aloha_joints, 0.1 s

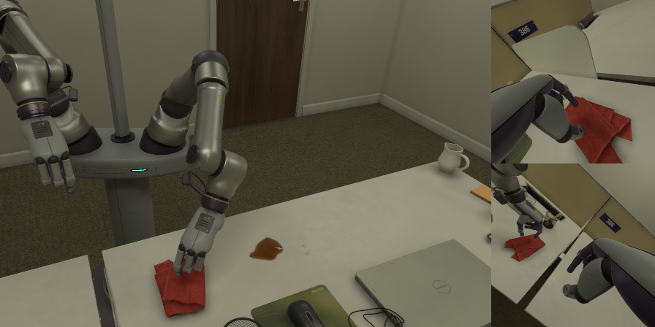R joints -32 32 94 -35 31 26, 567 0 268, 0 0 -100, 89 46 0, 7, tips 16 30 137, 24 72 138, 6 37 98, -11 30 88. L joints 7 45 78 15 28 -40, 637 265 79, -7 -19 -98, -94 34 0, 18, tips 16 -23 137, 25 -79 138, 5 -36 99, -11 -31 88. Camera 1313 318 778, -85 9 -53, 9 100 4
[0.115, 0.778, 1.353, 0.270, 0.495, -0.695, 0.17, 0.016, -0.023, 0.137, 0.025, -0.079, 0.138, 0.005, -0.036, 0.099, -0.011, -0.031, 0.088, -0.562, 0.559, 1.636, -0.612, 0.547, 0.449, 0.07, 0.016, 0.030, 0.137, 0.024, 0.072, 0.138, 0.006, 0.037, 0.098, -0.011, 0.030, 0.088]

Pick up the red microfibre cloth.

[0.115, 0.780, 1.353, 0.276, 0.492, -0.701, 0.17, 0.016, -0.023, 0.137, 0.025, -0.079, 0.139, 0.005, -0.036, 0.099, -0.011, -0.031, 0.088, -0.562, 0.559, 1.635, -0.610, 0.547, 0.447, 0.07, 0.016, 0.030, 0.137, 0.024, 0.072, 0.138, 0.005, 0.037, 0.099, -0.011, 0.030, 0.088]
